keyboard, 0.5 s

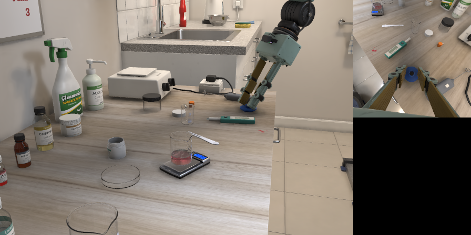R 249 363 1173, -49 84 -23, -43 0 90, 43. Camera 404, 0 34 94, 100 1 0

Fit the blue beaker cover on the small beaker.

> a1 x42
